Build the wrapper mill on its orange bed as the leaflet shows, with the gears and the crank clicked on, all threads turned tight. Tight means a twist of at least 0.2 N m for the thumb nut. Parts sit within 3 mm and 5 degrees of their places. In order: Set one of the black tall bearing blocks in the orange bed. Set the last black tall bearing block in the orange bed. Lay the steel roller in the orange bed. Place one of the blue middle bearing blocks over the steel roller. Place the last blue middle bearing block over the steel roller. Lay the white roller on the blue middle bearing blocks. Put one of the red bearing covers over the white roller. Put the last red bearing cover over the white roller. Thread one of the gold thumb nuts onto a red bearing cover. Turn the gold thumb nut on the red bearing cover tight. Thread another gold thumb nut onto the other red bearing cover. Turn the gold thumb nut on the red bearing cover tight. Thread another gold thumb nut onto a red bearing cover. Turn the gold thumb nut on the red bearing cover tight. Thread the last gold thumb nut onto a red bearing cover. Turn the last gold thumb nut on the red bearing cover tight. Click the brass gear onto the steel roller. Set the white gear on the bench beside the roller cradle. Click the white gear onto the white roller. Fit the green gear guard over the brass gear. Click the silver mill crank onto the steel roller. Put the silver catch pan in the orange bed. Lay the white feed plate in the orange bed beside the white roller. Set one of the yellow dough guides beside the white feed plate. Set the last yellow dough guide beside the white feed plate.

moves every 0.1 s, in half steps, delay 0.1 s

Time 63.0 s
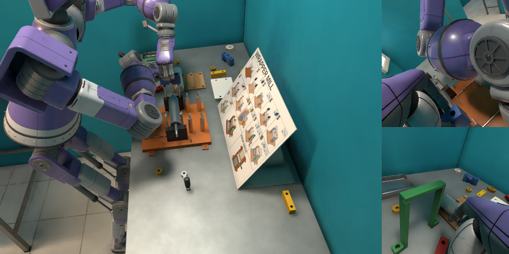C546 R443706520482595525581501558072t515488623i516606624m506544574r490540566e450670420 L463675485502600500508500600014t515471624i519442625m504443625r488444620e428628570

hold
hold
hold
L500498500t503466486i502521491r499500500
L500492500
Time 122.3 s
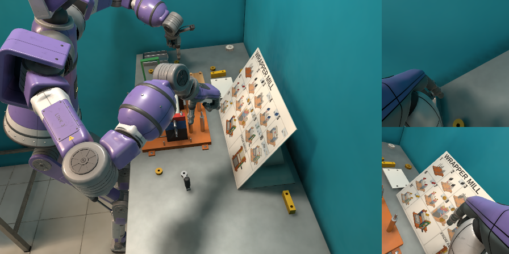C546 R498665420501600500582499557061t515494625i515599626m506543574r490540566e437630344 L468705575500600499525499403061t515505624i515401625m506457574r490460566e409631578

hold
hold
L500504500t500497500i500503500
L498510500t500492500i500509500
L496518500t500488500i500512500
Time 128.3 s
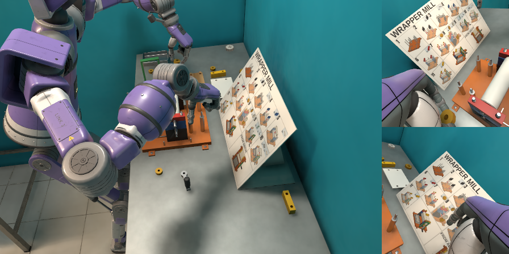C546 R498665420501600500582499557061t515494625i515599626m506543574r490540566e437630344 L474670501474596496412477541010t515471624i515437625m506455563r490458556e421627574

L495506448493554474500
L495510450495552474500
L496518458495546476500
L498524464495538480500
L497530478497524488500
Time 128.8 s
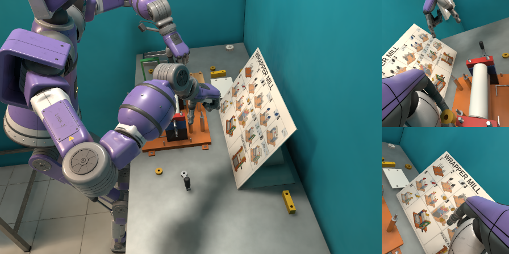C546 R498665420501600500582499557061t515494625i515599626m506543574r490540566e437630344 L474673488495600500437497577010t515471624i515437625m506455563r490458556e424630572

L499536490498512492500
L500524498
L500510500500500500500
hold
hold
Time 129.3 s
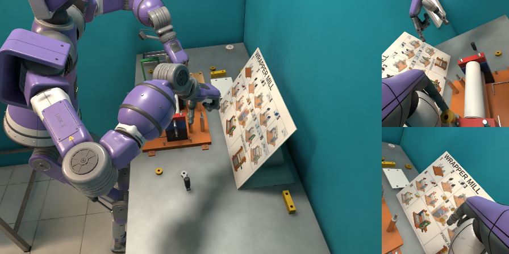C546 R498665420501600500582499557061t515494625i515599626m506543574r490540566e437630344 L474679486500600499443501582010t515471624i515437625m506455563r490458556e423634571

hold
L498500500
L496504500500500498500
hold
L500504500
L500504500
L500506500
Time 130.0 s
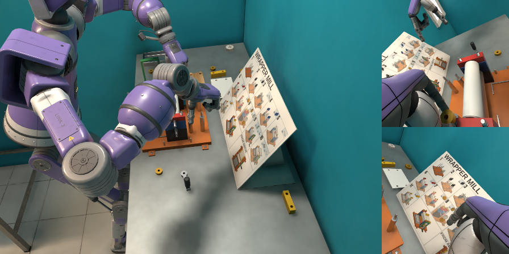C546 R498665420501600500582499557061t515494625i515599626m506543574r490540566e437630344 L474680486501600499443501582010t515471624i515437625m506455563r490458556e423634572

L500506500
L500508500
L500510500
L500510500
L500510500
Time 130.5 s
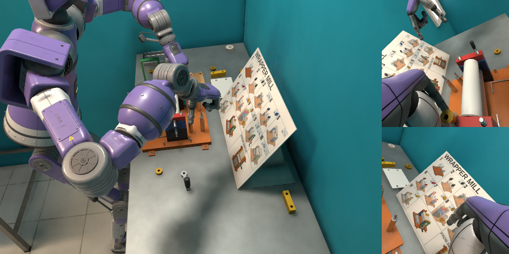C546 R498665420501600500582499557061t515494625i515599626m506543574r490540566e437630344 L474682486501600499443501582010t515471624i515437625m506455563r490458556e423635571

L500510500
hold
hold
L498506502500538502500
L498506502500578502500
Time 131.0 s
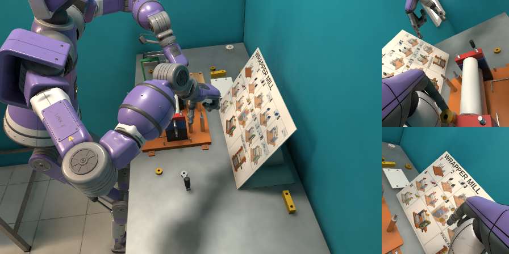C546 R498665420501600500582499557061t515494625i515599626m506543574r490540566e437630344 L474683486501600499443502582009t515471624i515437625m506455563r490458556e423636571

L500504502500596500500
L500504502500598500500
L500504500500600502500
L500504502500598502500e565506447
L498504502500598500500
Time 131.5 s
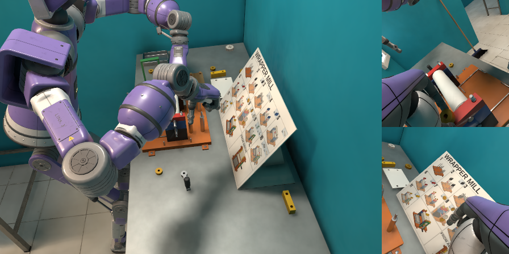C546 R498665420501600500582499557061t515494625i515599626m506543574r490540566e437630344 L474683486499600499526502597009t515470623i515436625m506455563r490458556e436636562

L498504502500598500500
L500504502502598502500
L500504502502592502500e556492435
L500504502502560500500
L498504502502524500500
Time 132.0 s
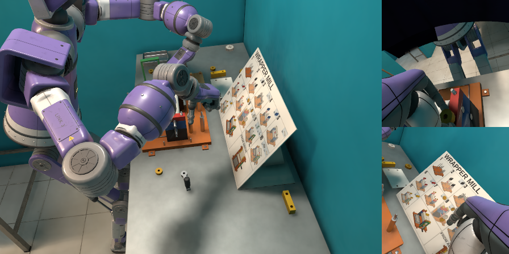C546 R498665419501600500582499557061t515494625i515599626m506543574r490540566e437630344 L474683486498600499589502546009t515470623i515436625m506455563r490458556e450636547

L498504502
hold
L500500500500500500500
hold
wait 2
L500500500
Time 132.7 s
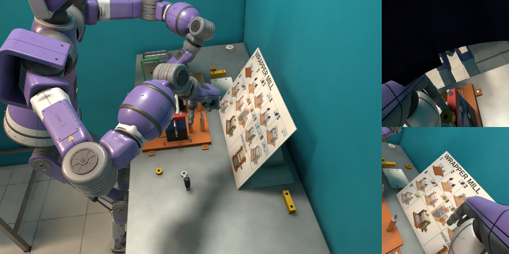C546 R498665420501600500582499557061t515494625i515599626m506543574r490540566e437630344 L474683486498600499591502542009t515470623i515436625m506455563r490458556e450636547

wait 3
Lt502487496r499499499
L500502502500496500500t501494499i501508498
L498506502500492500500t499500500i500499500r500501500
L498506502500488500500t500501500r501501501
L500504502500480500500t501501500i500498500
L500500500500462500500t501502500i500498500
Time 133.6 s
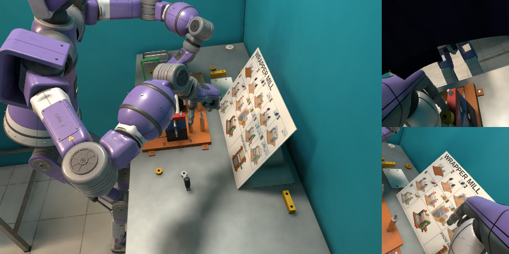C546 R498665420501600500582499557061t515494625i515599626m506543574r490540566e437630344 L474684487498600499586502550012t515472624i515434625m506455563r490458556e448636549

L500500500500442500500t500503500i500497500
L500500500500424500500t500509500i500491500m500501504r500501504
L502500500500410500500t500514500i500486500m500501507r500501505e443496561
L502500500500404500500t500514500i500486500m500501507r500502506
L500500500498402500500t500510500m500500506r500501505
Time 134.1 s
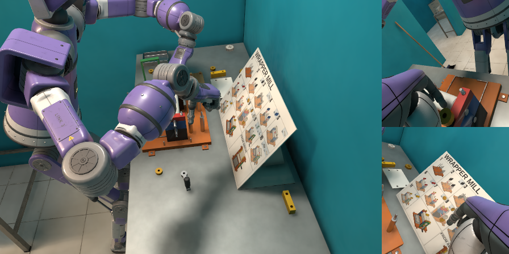C546 R498665420501600500582499557061t515494625i515599626m506543574r490540566e437630344 L474684487499600500543501590029t515483624i515422625m506457569r491459561e440637559

L500500500498402498500i500496500m500500504r500500504
L500498500500402498500
L498500500500402500500
L498500498498410500500m500500501
L500498498498442500500e485496509
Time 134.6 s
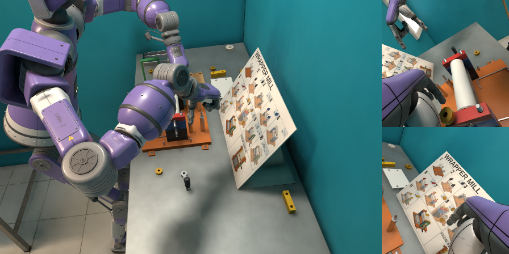C546 R498665420501600500582499557061t515494625i515599626m506543574r490540566e437630344 L474684487500600499452501588039t515491624i515416625m506457574r490459566e423635571

L502498498498476500500
hold
hold
L491500514502500500500
L481500523504500500500
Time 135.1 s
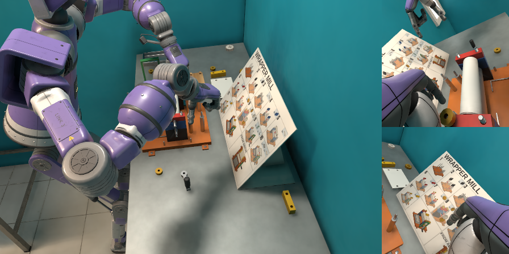C546 R498665420501600500582499557061t515494625i515599626m506543574r490540566e437630344 L474684487500600499443501582039t515491624i515416625m506457574r490459566e422634572

L467500522
L457500516
L461500520
L472500529
L492500538i500507501
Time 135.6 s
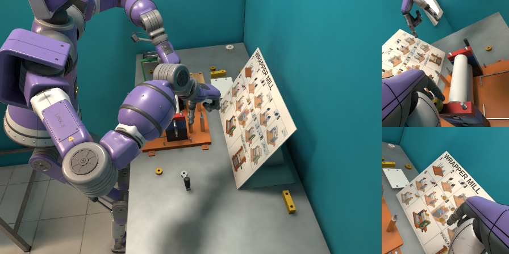C546 R498665419501600500582499557061t515494625i515599626m506543574r490540566e437630344 L465683492501600500443500582043t515491624i516410625m506457574r490459566e415631576

L512500541i499508501
L532500532i498507500
L543500514
L541502490i498499499
L528502471i499497500
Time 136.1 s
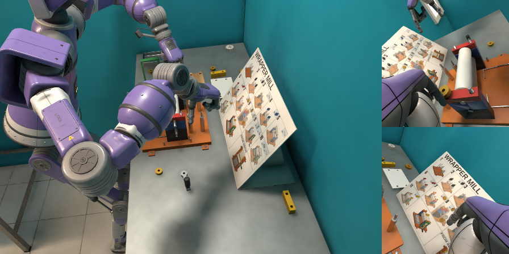C546 R498665420501600500582499557061t515494625i515599626m506543574r490540566e437630344 L470683498500600500443500582037t515491624i515421625m506457574r490459566e411629578

L508500460i499494500
L490500459i500492500
L472500470i501493500
L459500486
L459500510i503502501
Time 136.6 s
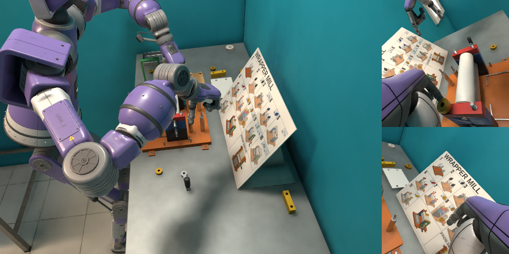C546 R499665419501600500582499557061t515494625i515599626m506543574r490540566e437630344 L469683491501600500443500582042t515491624i513411625m506457574r490459566e418633574

L471502526i503506501
L492502538i501507501
L512502541i499509500
L530500532i499508500
L543500514
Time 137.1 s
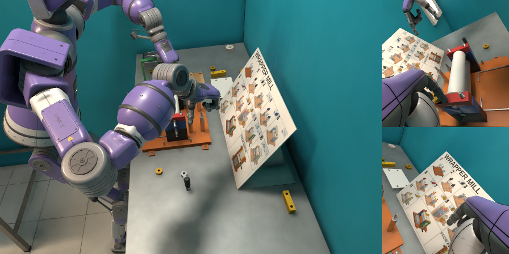C546 R498665420501600500582499557061t515494625i515599626m506543574r490540566e437630344 L466684498500600500444500583037t515491624i518420626m506457574r490459566e410629578

L541500490i497499500e535504488
L531500474i497495500
L510500462i497492500
L488502459i498490499
L470502470i500492499
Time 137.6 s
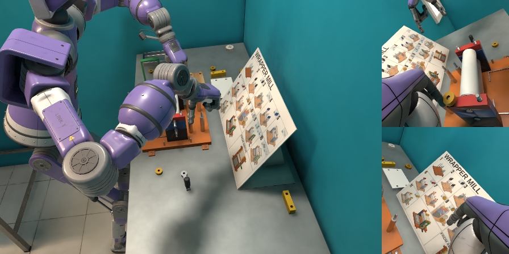C546 R499665420501600500582499557061t515494625i515599626m506543574r490540566e437630344 L473684494501600500443500582038t515491624i513419625m506457574r490459566e417631575

L459502486
L462500508i502501500
L471500526i503505501
L490500538i502508501
L510502541i500511501
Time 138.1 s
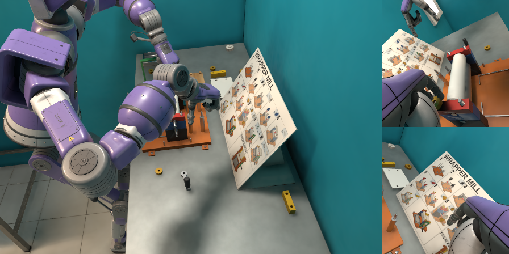C546 R498665419501600500582499557061t515494625i515599626m506543574r490540566e437630344 L464684493500600500443500582044t515491624i516407624m506457574r490459566e413631577

L532502532i498511501
L545502518i495508500
L542500492
L531500474i497497500
L510500462i499493500
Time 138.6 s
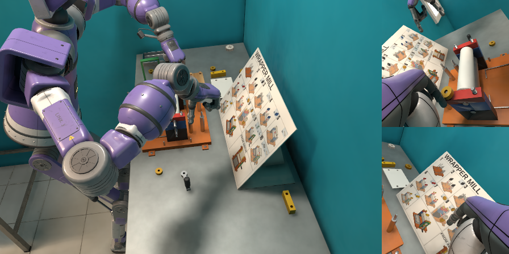C546 R499665420501600500582499557061t515494625i515599626m506543574r490540566e437630344 L472684496500600500443500582035t515491624i514423625m506457574r490459566e415631576

L490500461i499493500
L470500470i501493500
L459500484i502498500
L460500508i503502501
L471502526i502506501
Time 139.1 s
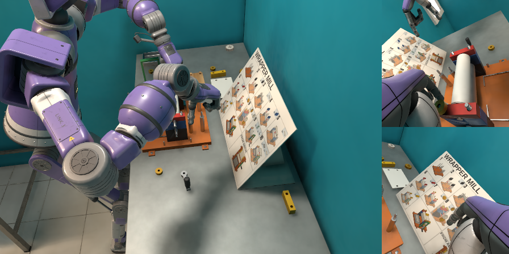C546 R499665419501600500582499557061t515494625i515599626m506543574r490540566e437630344 L467684490501600500443500582043t515491624i514409625m506457574r490459566e417632575

L492502540i501508501
L512502541i500510501
L530500532i499509500
L543500516i497504499
L540500492i498499499
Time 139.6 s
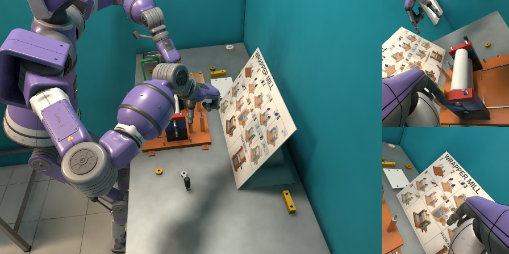C546 R498665420501600500582499557061t515494625i515599626m506543574r490540566e437630344 L468684498500600500444500583037t515491624i517422626m506457574r490459566e410629578

L530500472i497496500e541510482
L508500462i498494500
L492500460i499491500
L486502457i501492500
L490500459
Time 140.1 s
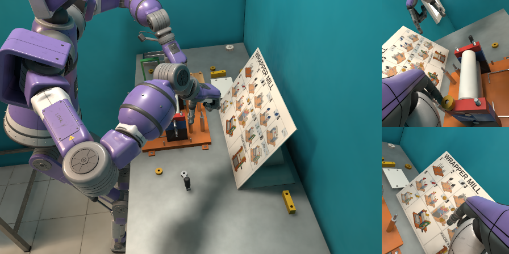C546 R499665420501600500582499557061t515494625i515599626m506543574r490540566e437630344 L472684491500600500443500582040t515491624i513415625m506457574r490459566e418632575

L507500476
L521500487i501501500
L518500495i501502500
hold
hold
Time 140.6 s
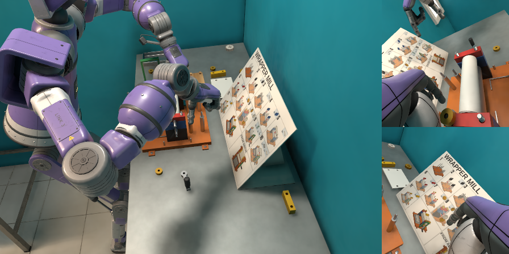C546 R499665420501600500582499557061t515494625i515599626m506543574r490540566e437630344 L474684486500600500443500582040t515491624i515415625m506457574r490459566e423634571

L500500500
L500500502
L493500512
L483500521
L467498520
L457498516
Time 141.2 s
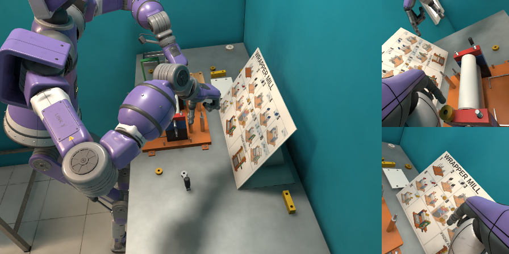C546 R499665420501600500582499557061t515494625i515599626m506543574r490540566e437630344 L472684489500600500443500582040t515491624i515416625m506457574r490459566e421633573

L461500520
L472500529500502502500
L482486529i499506500
L493474520i499507500
L518478493i499505500
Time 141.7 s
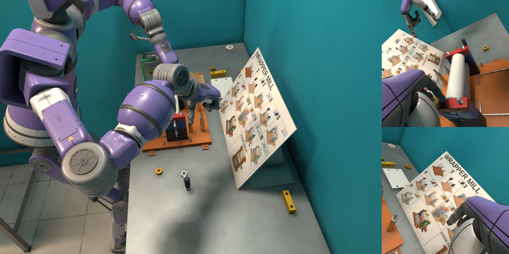C546 R498665419501600500582499557061t515494625i515599626m506543574r490540566e437630344 L464683494500600500444500583040t515491624i516414625m506457574r490459566e411630577

L542492466i500500501
L555506455i500498500
L548514461i500498500e558520469
L527518477e535512480
L508516492e510506493
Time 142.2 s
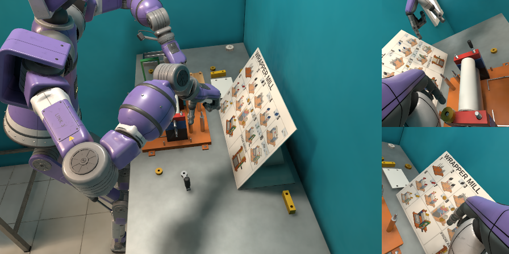C546 R499665419501600500582499557061t515494625i515599626m506543574r490540566e437630344 L473682487499600500444500583039t515491624i515416625m506457574r490459566e422633572

L500512500
hold
L500502500
hold
L500500500500492500500t500497500i500503500
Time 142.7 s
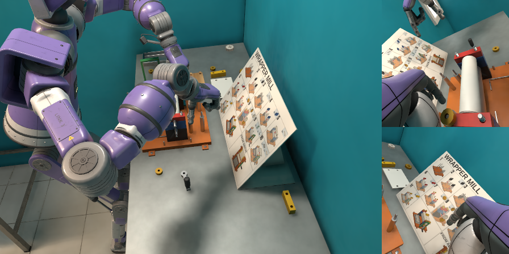C546 R498665420501600500582499557061t515494625i515599626m506543574r490540566e437630344 L474684486500600500444500583039t515491624i515416625m506457574r490459566e424634571

L500500500500460500500t500491500i500508500
L498500500500426500500t500488500i500512500
L498500498500408500500t500489500i500511500
L500498498500408498500t500498500i500503500
L502498498500440498500t500493499i501508498m500500498r500500498
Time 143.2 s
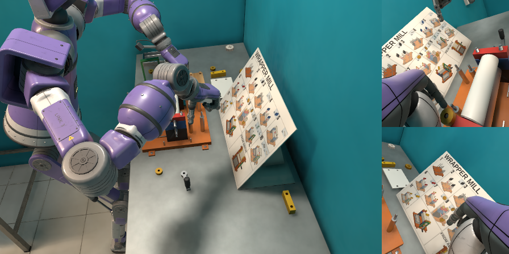C546 R498665420501600500582499557061t515494625i515599626m506543574r490540566e437630344 L474684487499600500414499550023t515480624i515427625m506457574r490459566e425638569

Lt500499500i500502500m499500500r500501501
Lt500501500
Lt500496499i500506499m500500499r499500500
Lt500499501i500502500m500500501r499500500
L500500500500500500500t500497501i500504500
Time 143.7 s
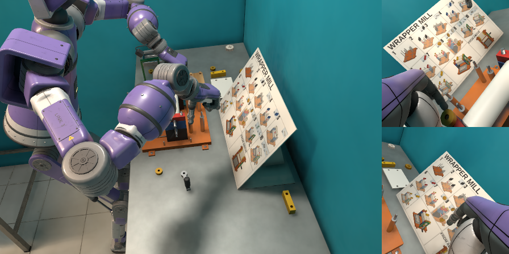C546 R498665420501600500582499557061t515494625i515599626m506543574r490540566e437630344 L474684486500600500403500526015t515475623i515434625m506457573r490460566e428642565

Lt500498501
Lt500495500i500504500
Lt500495500i500504500
Lt500495500i500499500
Lt501486496i502514496m500499499r500499499
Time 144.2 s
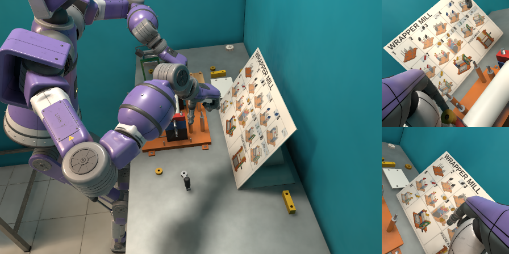C546 R498665420501600500582499557061t515494625i515599626m506543574r490540566e437630344 L474684486500600500403500526011t515472625i515435626m506457574r490460566e428642566

Lt503471489i505528488m500500497r501500497
Lt504461480i507539479
Lt504462481i508537480m500500497r500500497
Lt504461480i508538479m500500497r500500497
Lm500500497r500500497
Lm500500497r500500497
